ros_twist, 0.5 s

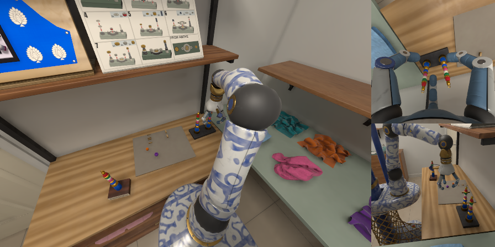R 419 -249 1018, 1 0 -100, 78 62 1, 59, tips 0 -37 139, 32 19 139, -33 19 139. Base. Camera 14 115 1501, 65 -32 -69, -44 -90 0

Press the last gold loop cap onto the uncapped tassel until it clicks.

twist: {linear: {x: -0.133, y: 0.022, z: 0.046}, angular: {x: 0.00, y: 0.00, z: 0.00}}
gripper: {position: 0.061}
thumb: {thumb_x: 0.000, thumb_y: -0.002, thumb_z: 0.000}
index: {index_x: 0.000, index_y: 0.000, index_z: 0.000}
middle: {middle_x: 0.000, middle_y: 0.000, middle_z: 0.000}
cmd_vel: {linear: {x: 0.000, y: 0.000}, angular: {z: 0.000}}
